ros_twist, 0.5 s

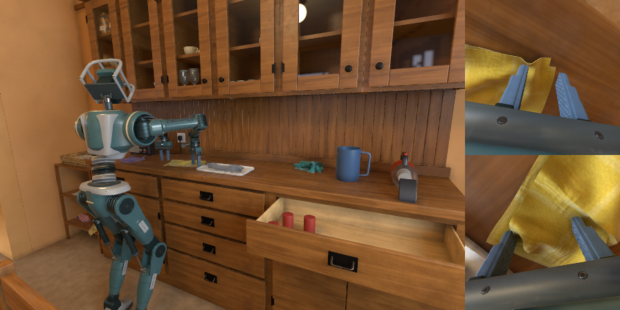R 525 -174 199, 0 0 -100, 41 91 0, 74. L 425 18 238, 0 -1 -100, -27 96 -1, 38. Base. Camera -845 -1265 599, 85 49 -20, 50 -87 -3

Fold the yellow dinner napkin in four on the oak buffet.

right_twist: {linear: {x: -0.005, y: -0.012, z: 0.000}, angular: {x: -0.01, y: 0.00, z: 0.00}}
right_gripper: {position: 0.080}
left_twist: {linear: {x: 0.000, y: 0.000, z: 0.000}, angular: {x: 0.00, y: 0.00, z: 0.00}}
left_gripper: {position: 0.038}
cmd_vel: {linear: {x: 0.000, y: 0.000}, angular: {z: 0.000}}
